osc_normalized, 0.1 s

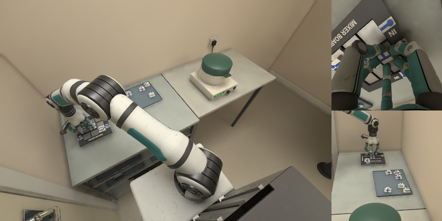R 618 363 42, -3 0 -100, 100 1 -3, 27, tips 0 -23 147, 21 -7 146, 12 17 146, -12 17 146, -20 -6 146. Base. Camera 7 153 790, 52 -29 -80, -49 -87 0

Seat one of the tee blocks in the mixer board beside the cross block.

[0.004, 0.002, 0.060, 0.000, 0.000, 0.000, 0.65, 0.000, 0.000, 0.000, 0.000, 0.000, 0.000, 0.000, 0.000, 0.000, 0.000, 0.000, 0.000, 0.000, 0.000, 0.000, 0.000, 0.000, 0.000]
